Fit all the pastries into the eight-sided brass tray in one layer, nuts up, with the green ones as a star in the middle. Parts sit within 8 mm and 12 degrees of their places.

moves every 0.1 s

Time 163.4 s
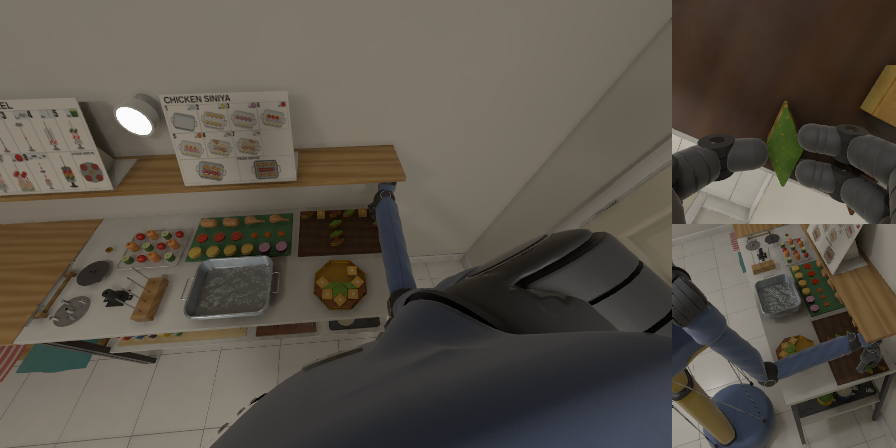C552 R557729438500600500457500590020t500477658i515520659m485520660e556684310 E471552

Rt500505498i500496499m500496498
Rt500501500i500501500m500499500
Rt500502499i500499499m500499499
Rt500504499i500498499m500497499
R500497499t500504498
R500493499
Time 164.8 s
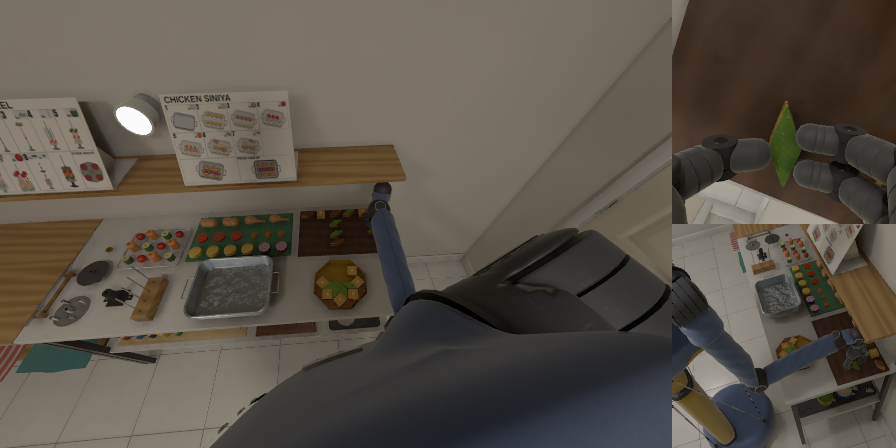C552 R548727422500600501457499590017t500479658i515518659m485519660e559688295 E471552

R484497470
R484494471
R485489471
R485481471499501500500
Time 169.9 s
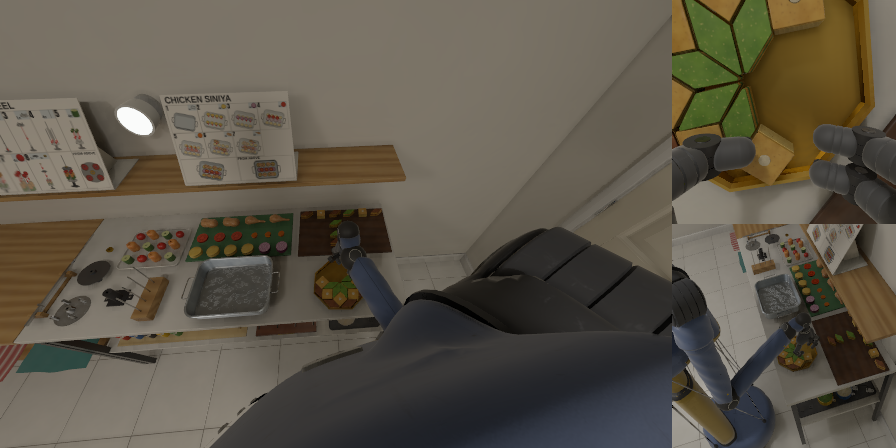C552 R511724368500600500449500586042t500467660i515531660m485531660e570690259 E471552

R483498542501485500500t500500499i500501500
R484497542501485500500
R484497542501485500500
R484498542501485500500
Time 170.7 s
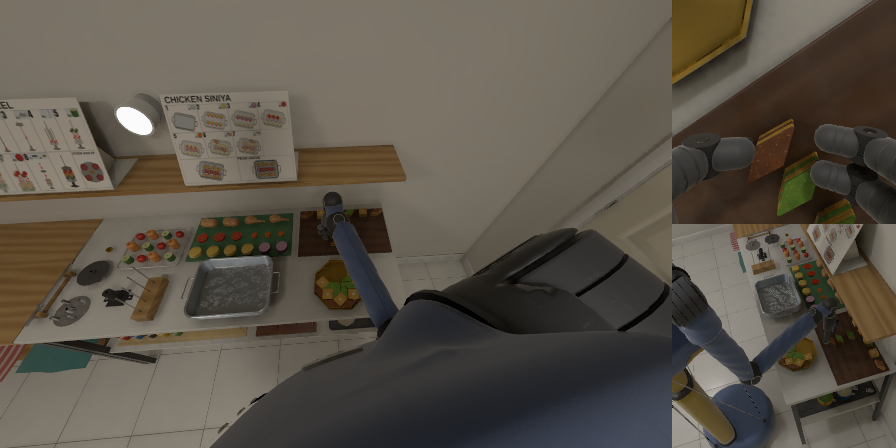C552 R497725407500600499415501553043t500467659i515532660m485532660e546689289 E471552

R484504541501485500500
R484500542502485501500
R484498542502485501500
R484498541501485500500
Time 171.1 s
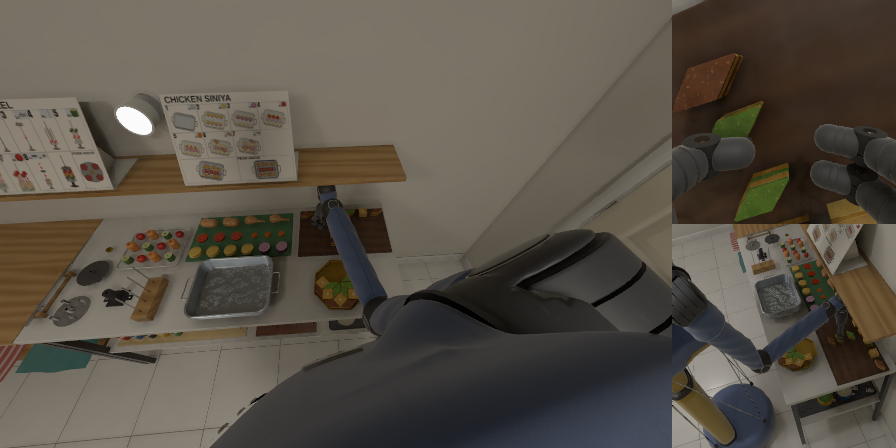C552 R490727425500600499406500533043t500467659i515532660m485532660e536685304 E471552

R484497541501485500500
R484497542501485500500
R484498542502485500500
R485497540502485501500
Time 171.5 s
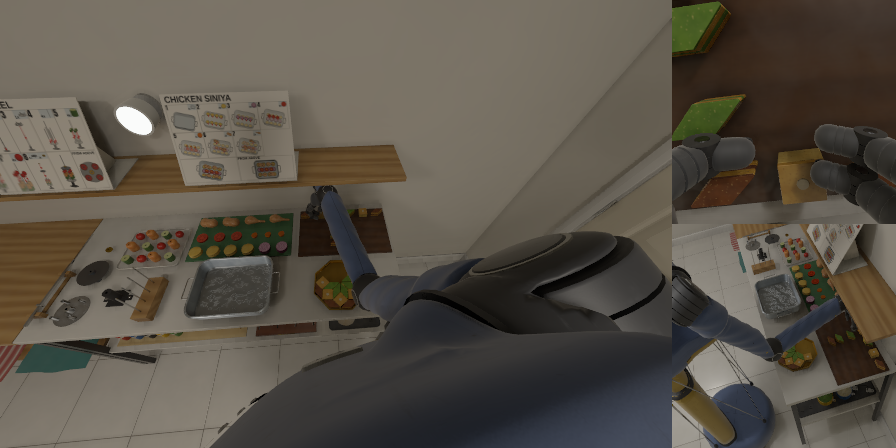C552 R483727443501600499401501511043t500467659i515532660m485532660e528678320 E471552

R489497530501485501500
R492497519501486500500
R496498509501491500500
hold
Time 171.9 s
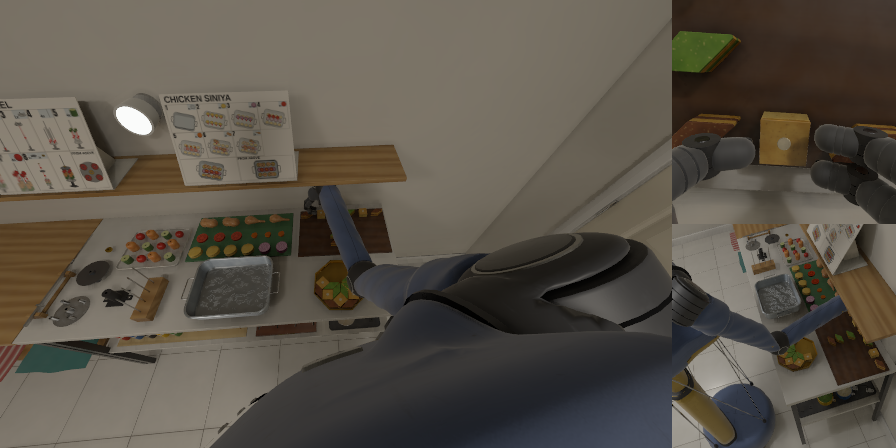C552 R480726451500600499400500494043t500467659i515532660m485532660e524673329 E471552

hold
hold
R500504499
R500508499
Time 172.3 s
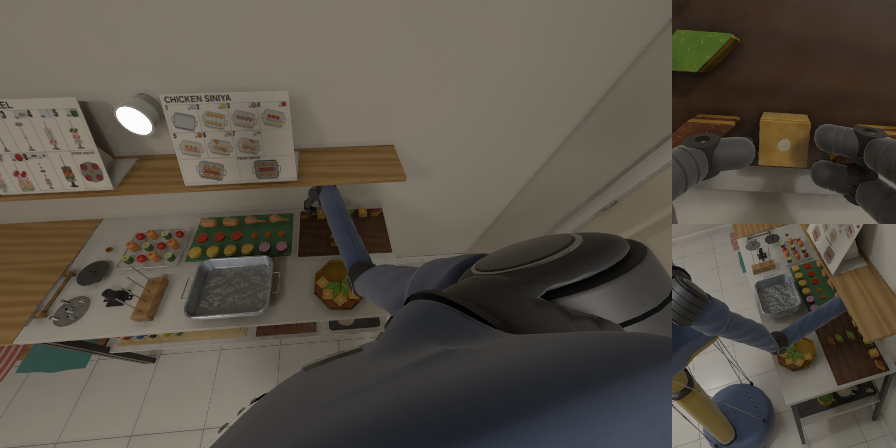C552 R480728451500600500400500494043t500467659i515532660m485532660e524673329 E471552

R500506499
hold
hold
R500498498
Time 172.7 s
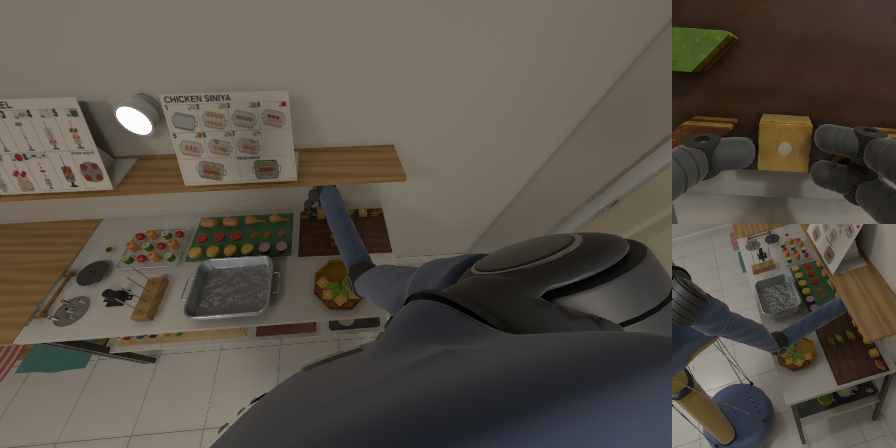C552 R480729451500600500400500494043t500467659i515532660m485532660e524673328 E471552

hold
hold
Rt500506500i500495500m500495500
hold
Ri500495500m500495500
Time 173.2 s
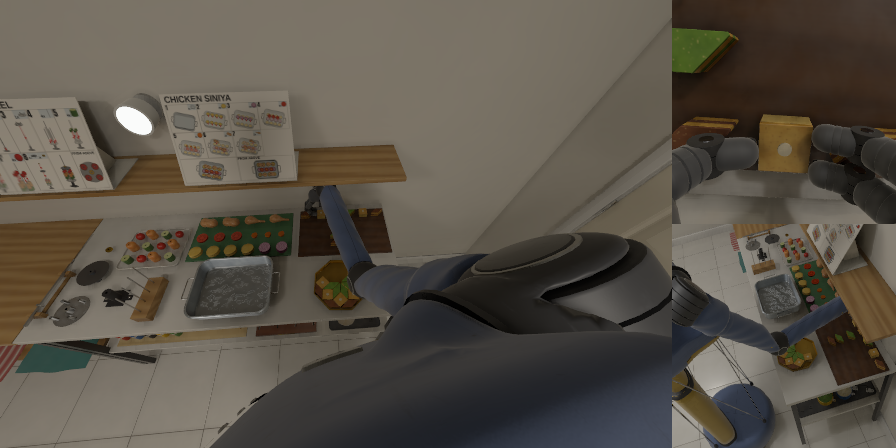C552 R480729451500600500400500494036t500471659i515529660m485529660e524673328 E471552

Rt500503500i500495500m500495500
Rt500499499i500499499m500499499
Rt500501498i500498499m500498499
Rt500503497i500497498m500498498
Rm500498499
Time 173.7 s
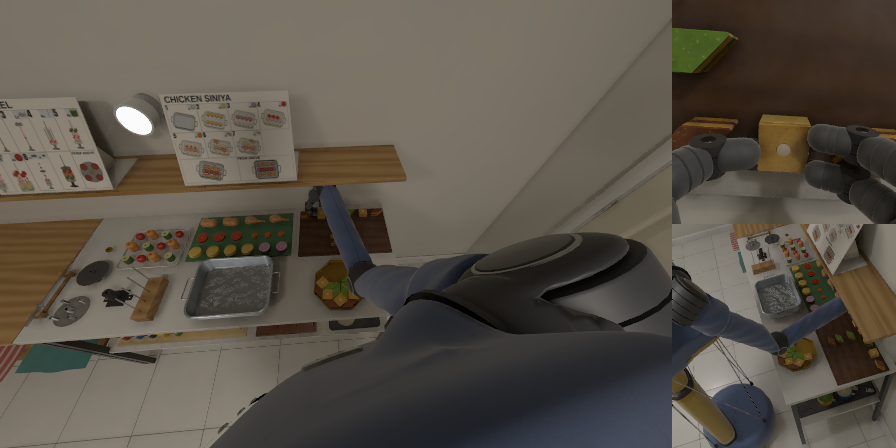C552 R480729451500600500400500494033t500471658i515527660m485527660e524673328 E471552

Rt500505499i500496499m500496499
hold
R500497499
R500493499i500496499m500496499
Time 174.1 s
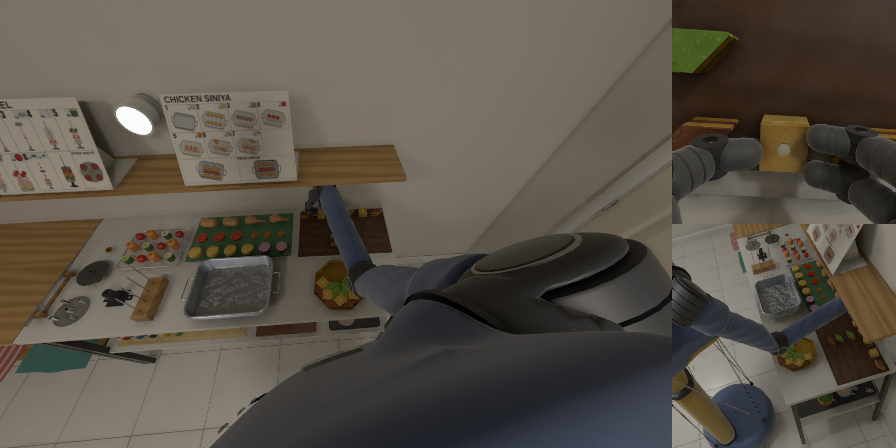C552 R481729451500600500400500494031t500472658i515526660m485526660e524673328 E471552

R500492494t500504498i500496499m500496499
R500495485
R501498477
R502498472500501500500
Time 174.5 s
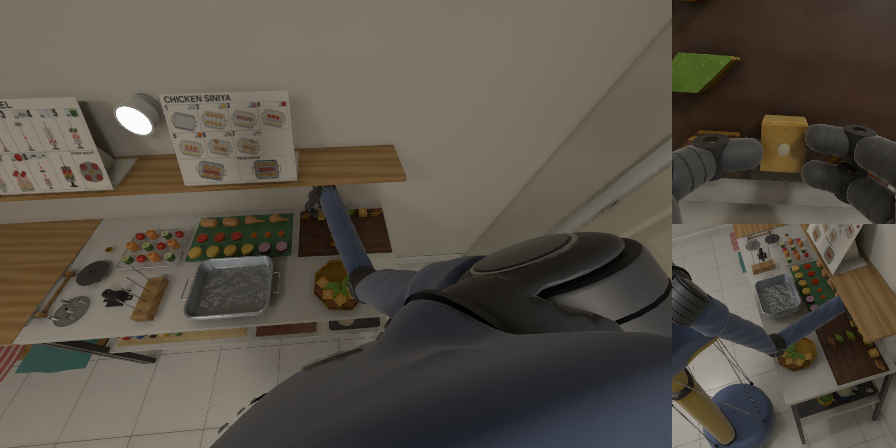C552 R481727446500600500400500494029t500473658i515525660m485525660e525676324 E471552

R502498470
R502499469
R502499468
R502499468e509510477
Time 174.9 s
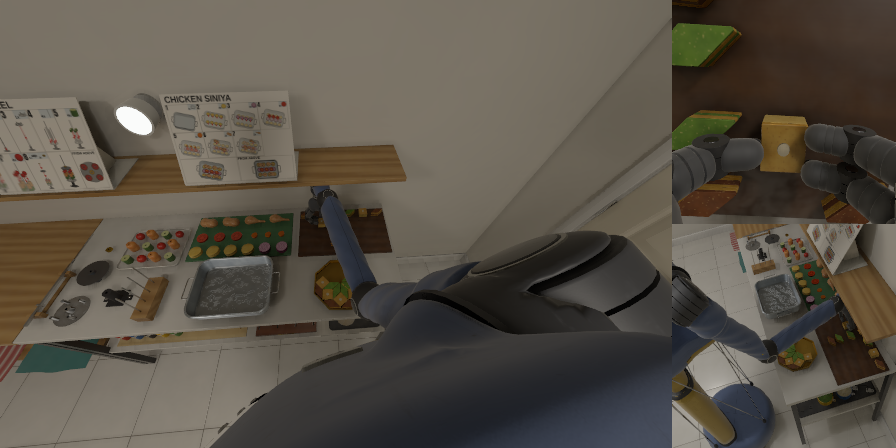C552 R482727435500600500400500495029t500473658i515524660m485524660e527681312 E471552

R503499469500501500500
R504499470t500504499i500496499m500496499
R504499469
R504499469
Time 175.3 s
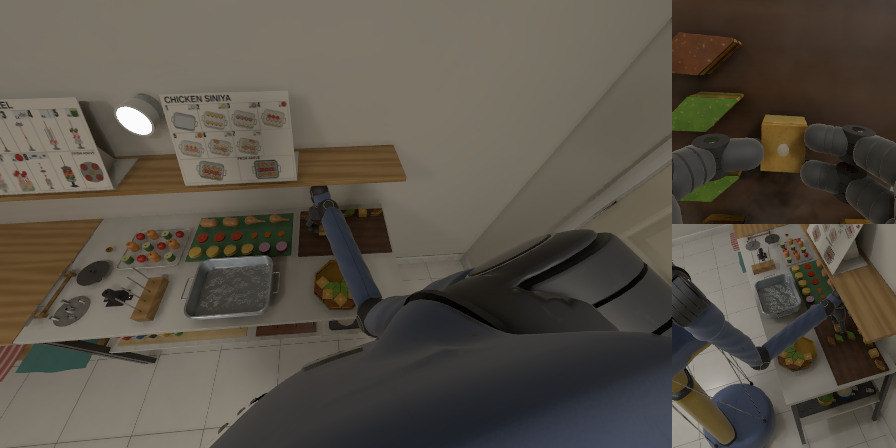C552 R483727421500600501400500496028t500473658i515524660m485524660e532686301 E471552

R504499469
R504499469499501500500t500505499m500496499
R504494469
R504485469
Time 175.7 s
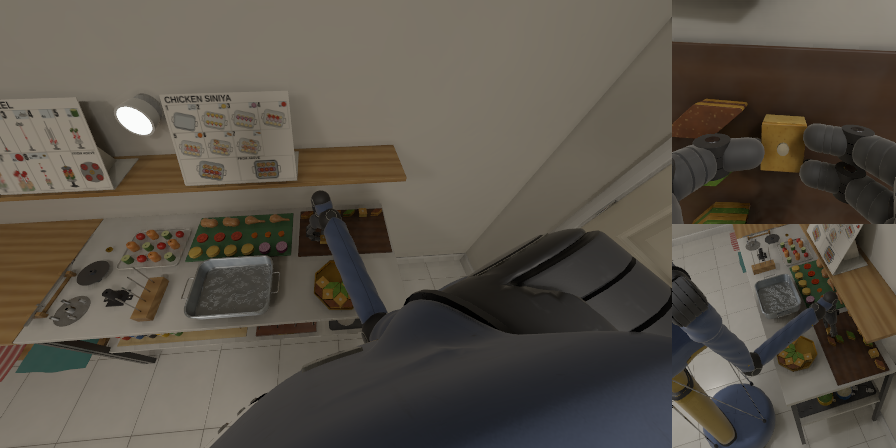C552 R485726408500600501400500497027t500474659i515524660m485524660e535689290 E471552

R504481469t500506497i500496498
R503483469
R503489469
R504495469499501499500
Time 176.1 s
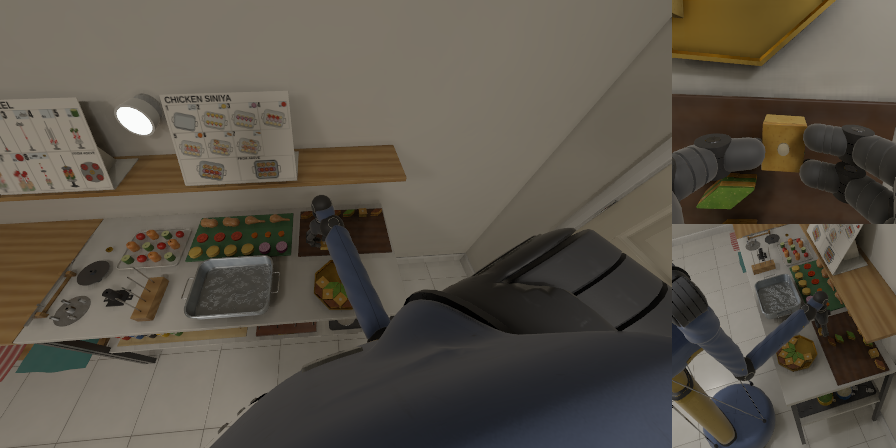C552 R487720395500600501400500497027t500474659i515524660m485524660e539690281 E471552

R504498469
R504499469
R504499469
R504499469500501500500
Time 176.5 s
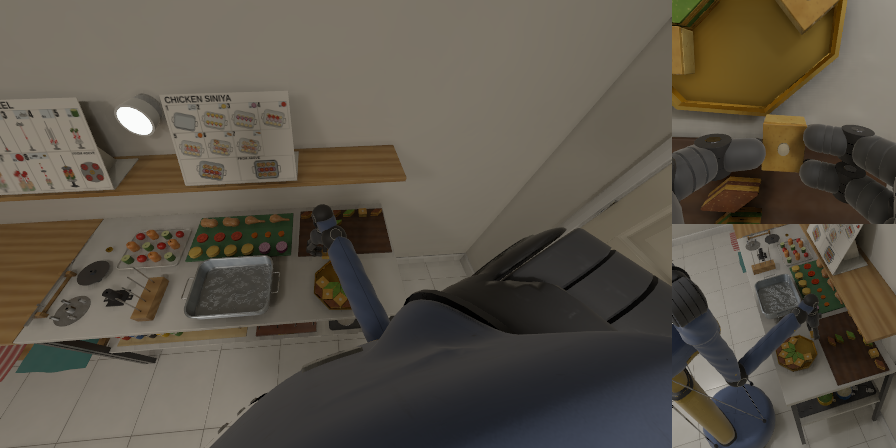C552 R489720383500600500400500498027t500474659i515524660m485524660e544692270 E471552

R504499469
R504499469
R503499472e511500480
R503499478499501500500e509500485
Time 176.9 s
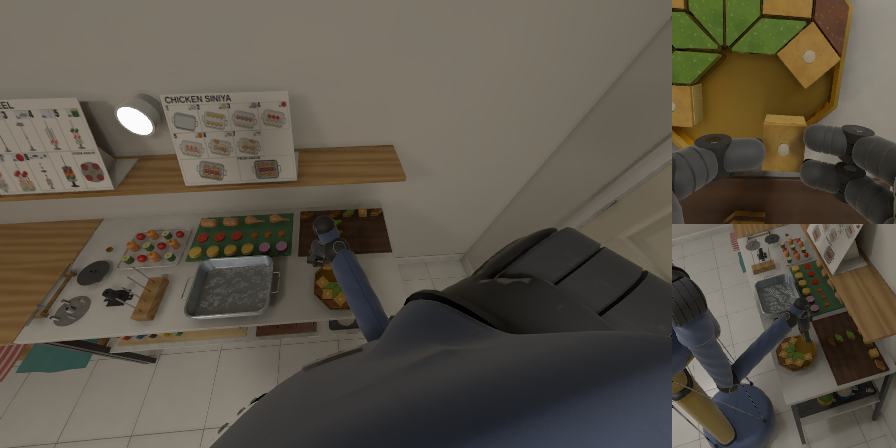C552 R491720370500600501400500499027t500474659i515524660m485524660e549692260 E471552

R502499486
hold
R499499498
hold
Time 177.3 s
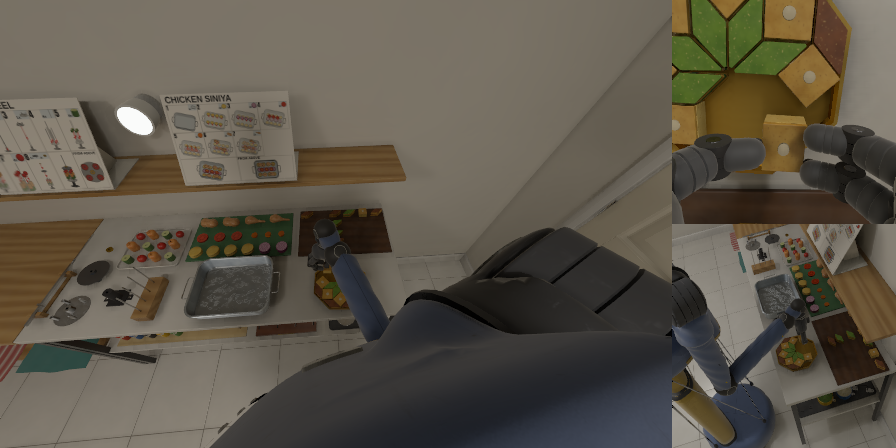C552 R491720367500600500400500500027t500474659i515524660m485524660e551692258 E471552

hold
R501502498
R502505498
R501508498
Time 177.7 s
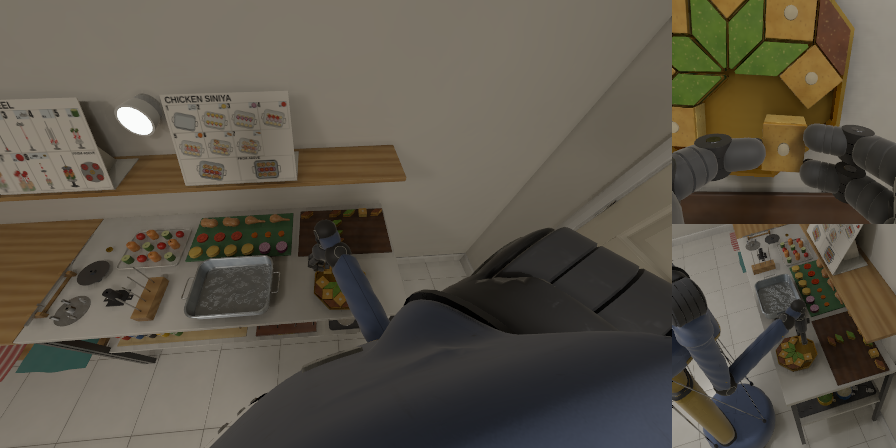C552 R492721367500600500400500500027t500474659i515524660m485524660e551692257 E471552

R500510499
R499512499
R499512499
R500509498
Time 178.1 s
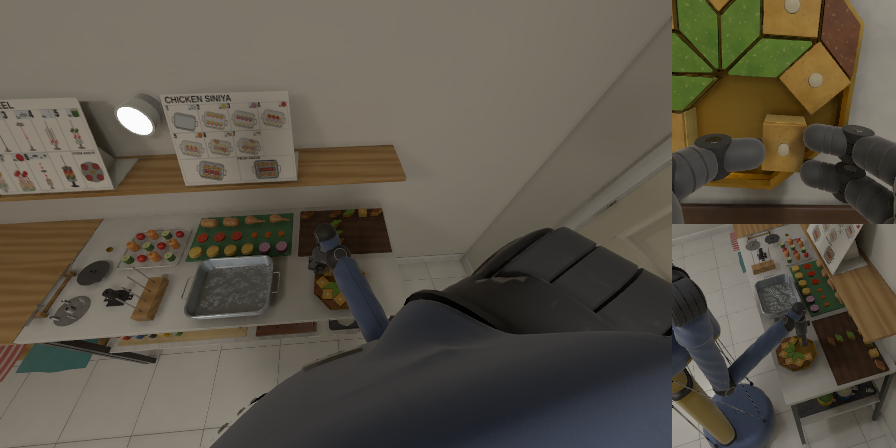C552 R492727367500600500400500500027t500474659i515524660m485524660e552692256 E471552

R500505499
hold
hold
R499499498
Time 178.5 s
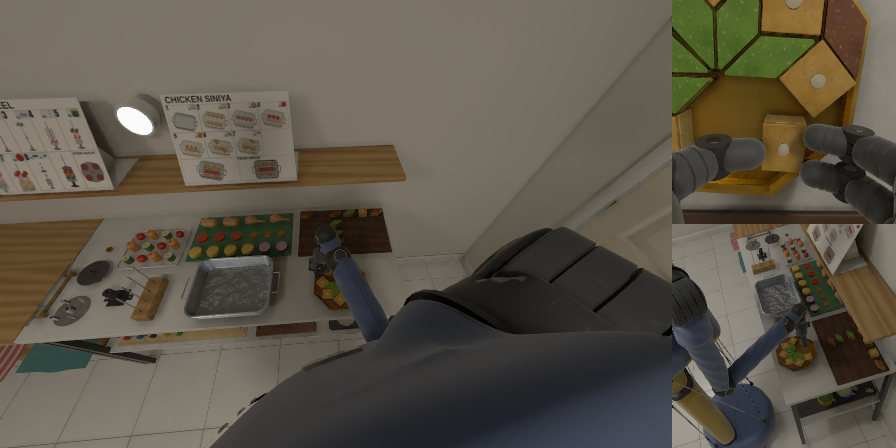C552 R492728367500600500400500500027t500474659i515524660m485524660e552692256 E471552

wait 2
Rt500505498i500496499m500495498
R500498499t500502499i500498499m500498499
Rt500500499i500499500m500500501
R500497499t500498500i500502500m500502500
Rt500497500i500503500m500503500
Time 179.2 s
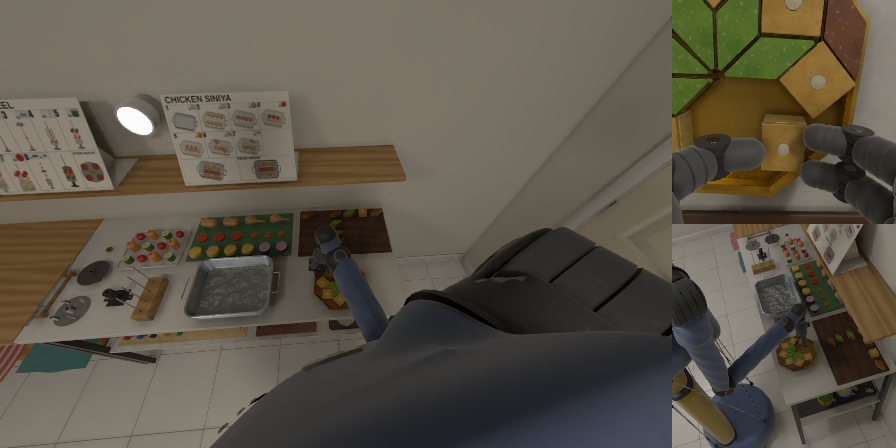C552 R492728367500600500400500500027t500474658i515524660m485524661e552692256 E471552

R499496499t500496500i500505500m500505500
R499493499t500493500i500507500m500507500
R504490507t500495500
R511489521500499500500i500504500
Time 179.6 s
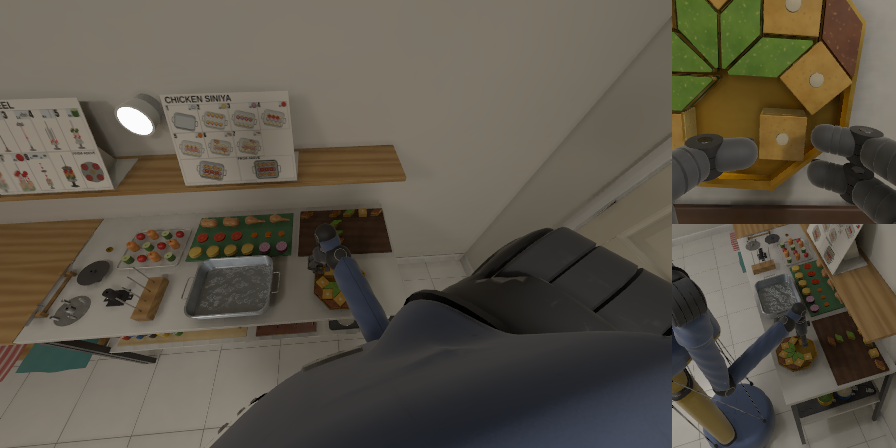C552 R492726368500600500400500500040t500468658i515530660m485530661e551692257 E471552

R517491534
R521494541500499500500
R523497544
R522498544
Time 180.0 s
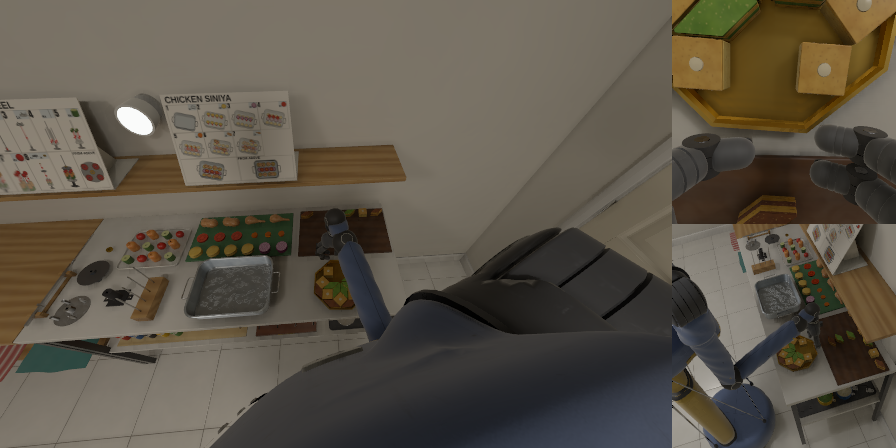C552 R501724384499600499400499498043t500467659i515532660m485532661e544692267 E471552

R522498544501499499500
R523498544
R523501544
R523506544
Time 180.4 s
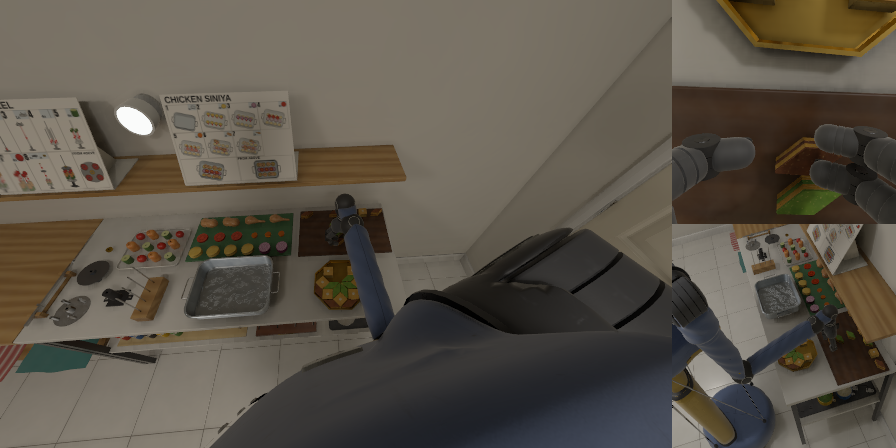C552 R510724404500600499400500497043t500467659i515532660m485532660e541690282 E471552

R523506543501499500500
R523502543
R523499544502499499500
R523498544
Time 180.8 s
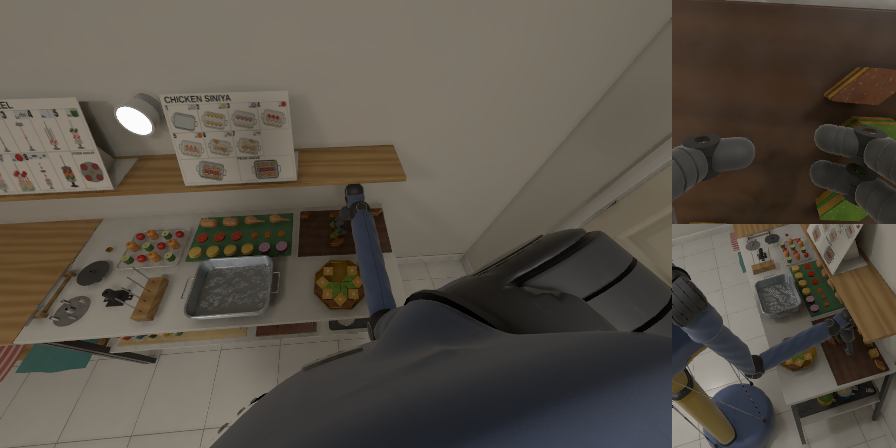C552 R519726420499600499400499496043t500467659i515532660m485532660e540688297 E471552

R523498544
R523497544501499500500
R522497543
R523497543
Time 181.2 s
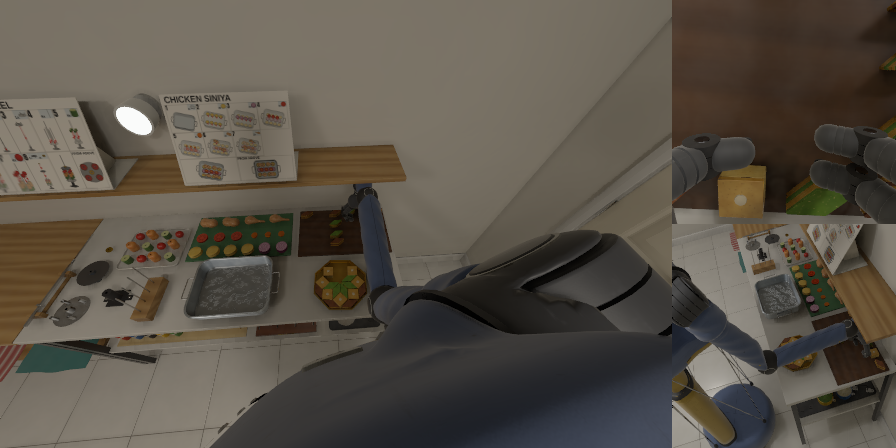C552 R530726441500600499400499495043t500467659i515532660m485532660e541682314 E471552

R520498537
R515497527
R507497515501499499500
R503497505
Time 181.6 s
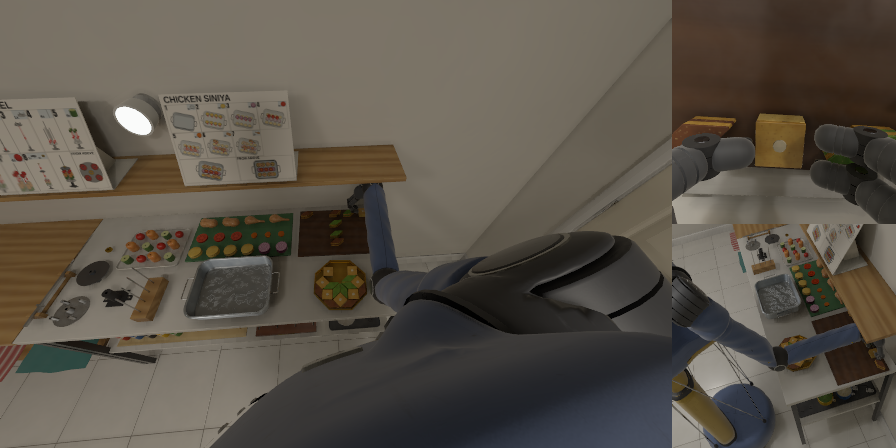C552 R536726454500600499400500494043t500467659i515532660m485532660e542677325 E471552

hold
hold
hold
hold
hold
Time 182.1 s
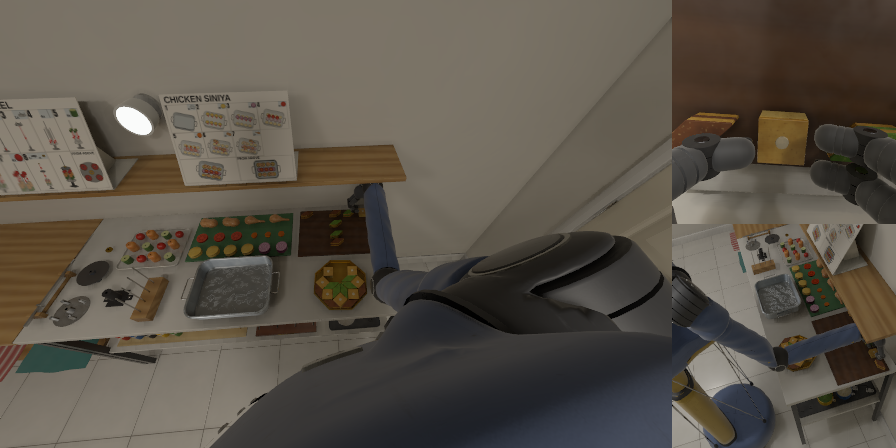C552 R537726454500600500400500494043t500467659i515532660m485532660e543677325 E471552

R499499499
hold
R499498499
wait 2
R501498499
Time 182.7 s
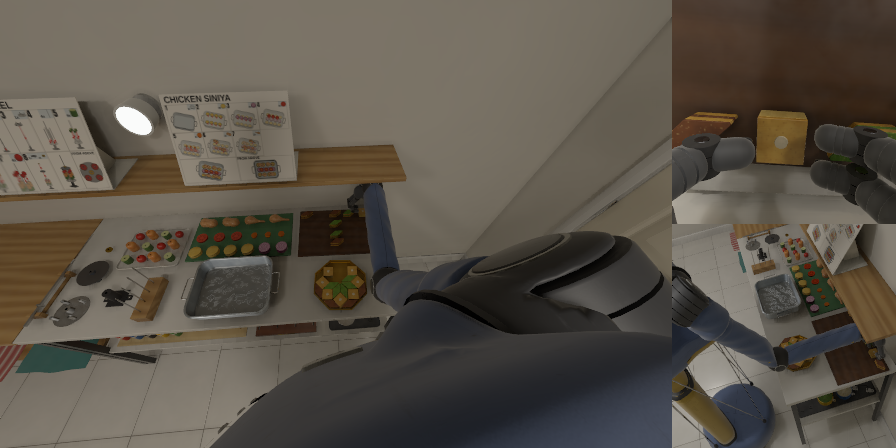C552 R536726454500600500400500494043t500467659i515532660m485532660e543677325 E471552

R502499498
R502503498
R500507498
R500505499
